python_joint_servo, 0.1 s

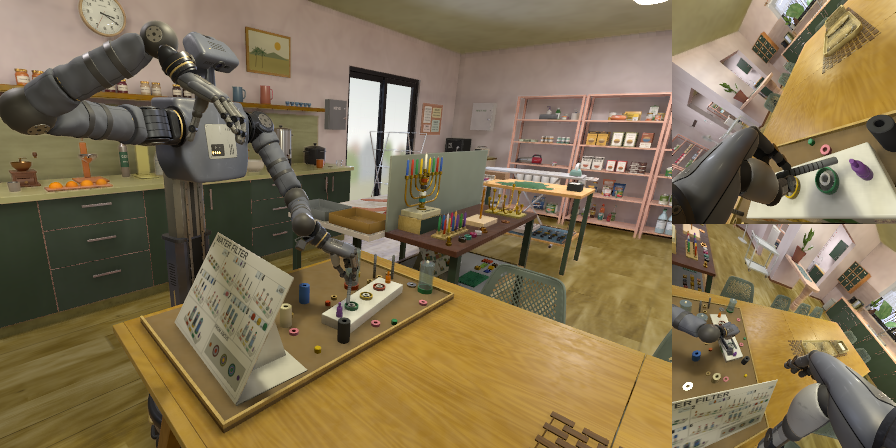R joints 103 76 -68 117 100 -83 14, 446 -297 1324, 0 -1 -100, 87 50 0, 96, tips 15 -12 123, 21 106 124, 4 106 125, -13 107 122, -28 104 102. L joints 34 3 -55 72 -23 -77 70, 621 51 900, 23 21 -95, -92 -26 -28, 0, tips 15 -35 124, 16 -55 126, 6 -45 63, -10 -43 56, -22 -41 51. Torso joints 838. Base. Camera 1123 -863 1361, -50 82 -27, 85 53 3
right.servo_j([1.793, 1.332, -1.194, 2.035, 1.746, -1.445, 0.243])
right.gripper.move(0.096)
right.move_thumb(0.015, -0.012, 0.123)
right.move_index(0.021, 0.106, 0.124)
right.move_middle(0.004, 0.106, 0.125)
right.move_ring(-0.013, 0.107, 0.122)
right.move_little(-0.028, 0.104, 0.102)
left.servo_j([0.602, 0.056, -0.966, 1.248, -0.404, -1.341, 1.221])
left.gripper.move(0.000)
left.move_thumb(0.015, -0.035, 0.124)
left.move_index(0.016, -0.055, 0.126)
left.move_middle(0.006, -0.045, 0.063)
left.move_ring(-0.010, -0.043, 0.056)
left.move_little(-0.022, -0.041, 0.051)
torso.move(0.838)
base.move(0.000, 0.000, 0.000)

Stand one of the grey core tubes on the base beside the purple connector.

right.servo_j([1.793, 1.332, -1.194, 2.035, 1.746, -1.445, 0.242])
left.servo_j([0.648, 0.047, -1.043, 1.207, -0.398, -1.358, 1.127])
left.move_thumb(0.017, -0.049, 0.119)
left.move_index(0.019, -0.041, 0.121)
left.move_middle(0.006, -0.045, 0.062)
left.move_little(-0.021, -0.041, 0.051)
